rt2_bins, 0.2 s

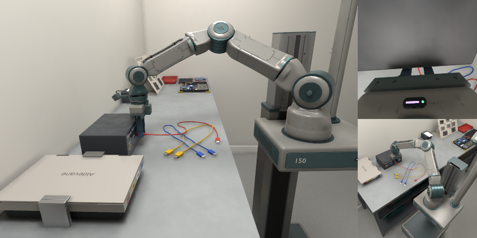R -16 -602 49, 1 0 -100, -100 4 -1, 27. Base. Camera 841 -433 398, -94 -2 -33, -1 100 -3

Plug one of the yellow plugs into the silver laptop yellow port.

0 128 129 135 128 128 129 193 128 128 128
